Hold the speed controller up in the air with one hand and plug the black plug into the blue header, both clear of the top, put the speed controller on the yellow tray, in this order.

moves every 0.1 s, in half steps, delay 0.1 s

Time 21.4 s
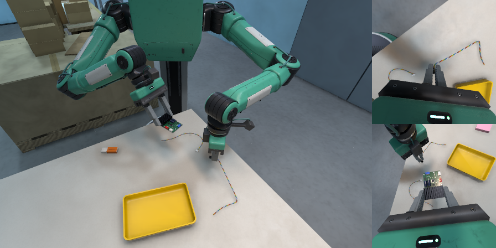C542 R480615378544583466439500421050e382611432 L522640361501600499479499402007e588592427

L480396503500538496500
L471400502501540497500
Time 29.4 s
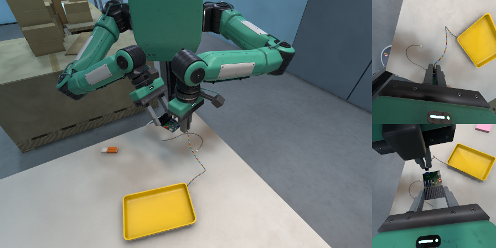C542 R480615378544583466439500421050e382612432 L496615368495600504437500422008e574576418

L494498506
L494498506
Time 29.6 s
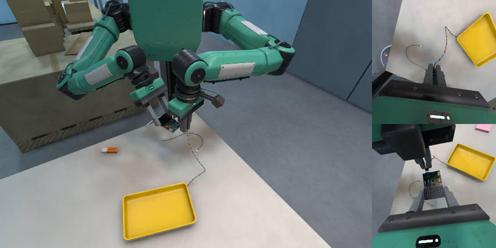C542 R480615378544583466439500421050e382612432 L496615368493600504436499423008e574577418

L494498506500502500500
L493498507
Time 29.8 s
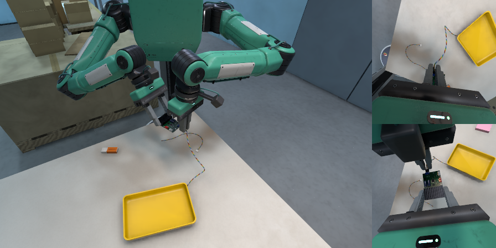C542 R480615378544583466439500421050e382612432 L496615368493600504436499423008e574577418

L491498508501500502500
L489498509
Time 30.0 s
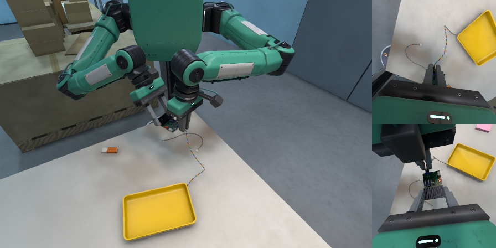C542 R480615379544584467439500421050e382612432 L495615368494600504436499423008e574577418

L486498511502500503500
L484498512503502505500
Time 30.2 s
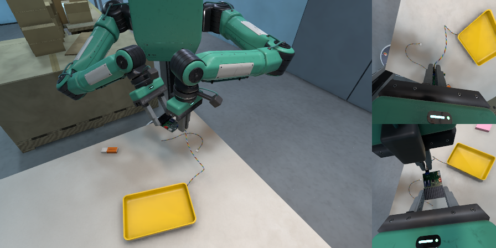C542 R480615379543584467439500421050e381612432 L495615369493600504436499423008e574577418

L481498514
L479498515504502507500
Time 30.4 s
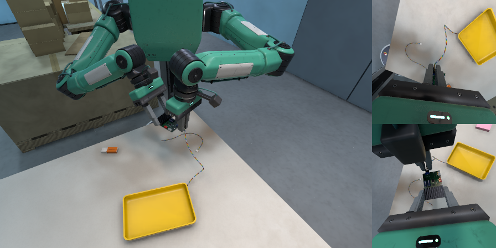C542 R479615379543584467439500420050e381611432 L494615369493600505436499423008e574577418

L479498515
L481498514
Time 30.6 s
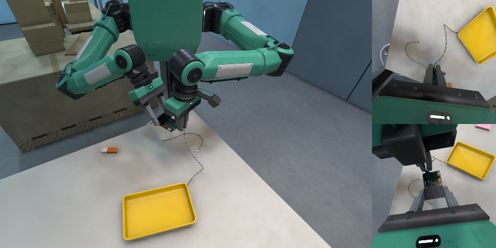C542 R479615379543584468440500420050e381611432 L493615370492600505436499423007e573577418

hold
hold
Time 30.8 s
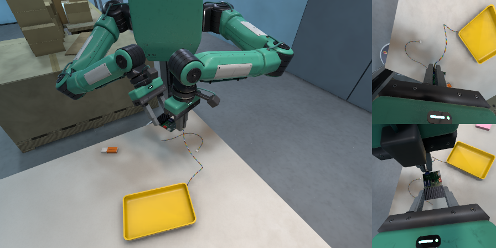C542 R479615379542585468439500420050e381611432 L493615370492600505436499423008e573578418

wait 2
L491496508
L494496506501502502500
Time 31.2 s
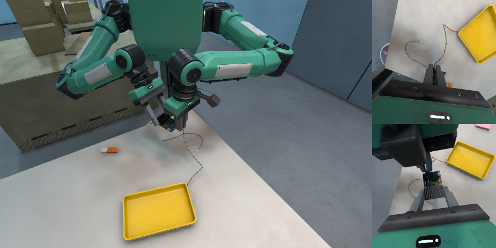C542 R479615379542585468439500421050e381611432 L493615370492600505436499423008e573578418

L499496503
L503498501500500500500
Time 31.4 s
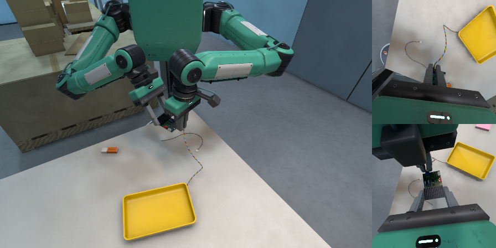C542 R479615379543584467439500421050e381611432 L493615370492600505436499423008e573577418

L506498499499500498500
L508498497
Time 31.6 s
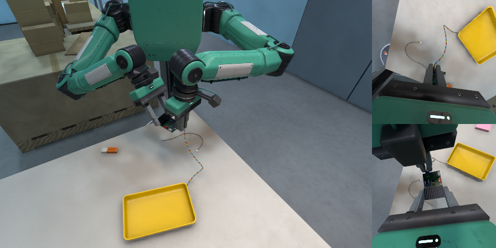C542 R480615378543584467439500421050e382611432 L494615369492600505436499423008e574577418

L506498499499500498500
hold
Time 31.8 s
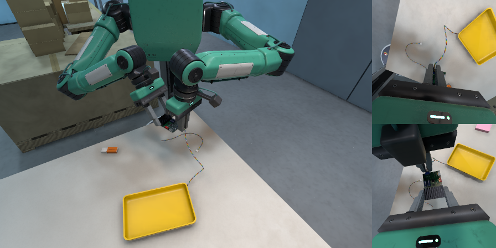C542 R480615378544583466439500421050e382612432 L494615369493600505436499423008e574577418

L503498501
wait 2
L503498501499500498522
hold
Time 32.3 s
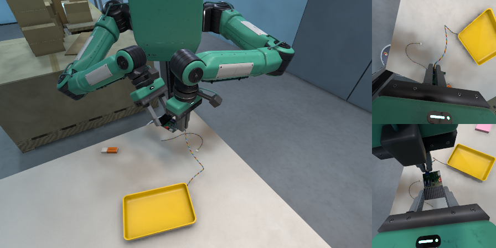C542 R480615378544583466439500421050e382612432 L495615369493600505436499423008e574577418

hold
hold
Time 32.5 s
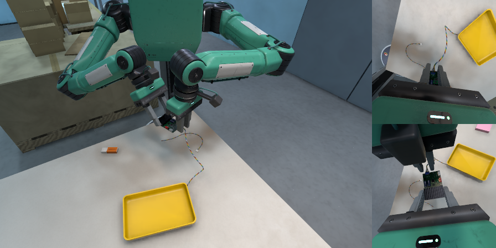C542 R480615378544583466439500421050e382612432 L495615369494600505436499423029e574577418

L502490499
L507474496
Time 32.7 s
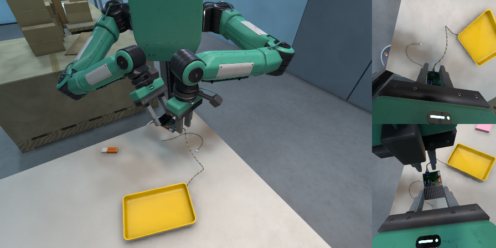C542 R480615378544583467439500421050e382612432 L495615369494600504436499423030e574577418

L521458485
L539446471
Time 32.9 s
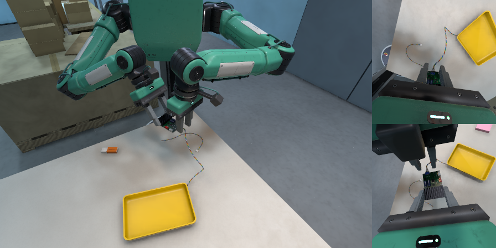C542 R480615378544583467439500421050e382612432 L496612368494600504436499423030e574576418

L556444458
L570452449
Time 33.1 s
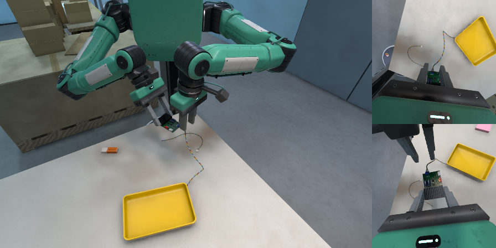C542 R480615378544583466439500421050e382612432 L499607365494600504436499423030e575573418

R497498492 L575460446
R497498476 L574464444
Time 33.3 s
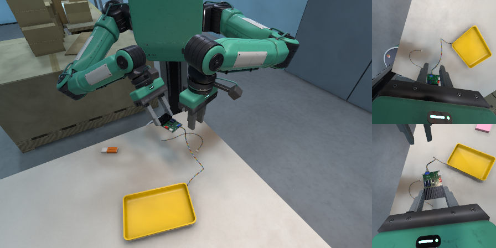C542 R480615378544583466439500421050e382612432 L506602360494600504436499423030e576570419

R493498450499498498500 L560470453
R487498426499496498500 L542478469
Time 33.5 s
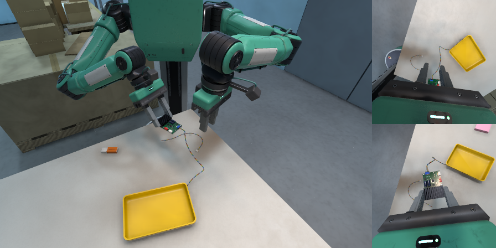C542 R480615376544583467439500421050e382611432 L514598353493600505436499423030e577567419

R484498406499496498500 L524486482
R483498397498496497500
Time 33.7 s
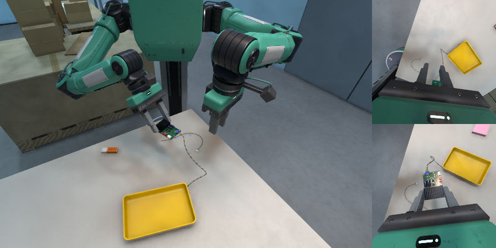C542 R479615368545583467440500420050e383609431 L519596350493600505436499423030e577566419

R485498396496496498500e539478480
R482500396497496499500
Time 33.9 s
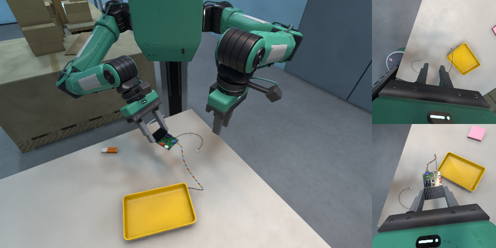C542 R477615358546583468442501419050e385607429 L520596348494600504436499423030e577565419

R485506396497494499500
R483518397496496498500
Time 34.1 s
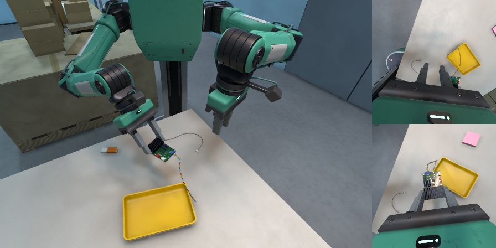C542 R475615347547583468443501418050e390604426 L520596348494600504436499423030e577565419

R485536408496496498500 L499498503
R486558421496496498500
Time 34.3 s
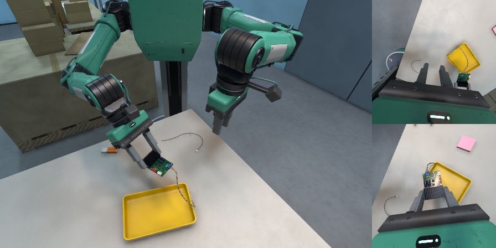C542 R474617335548582469445501417050e395600424 L520596348494600504436499423030e577565419

R490578443497496499500
R494590468497496499500
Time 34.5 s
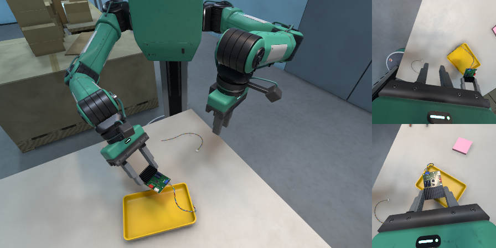C542 R472623326549581469446500416050e400599423 L520596348494600504436499423030e577565419

R498580489
R497562499
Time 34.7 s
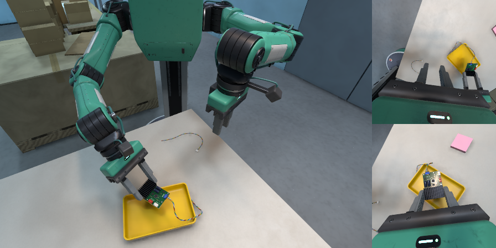C542 R472632322550581470448500415050e404600422 L520596348494600504436499423030e577565419

R499532503
R499514506
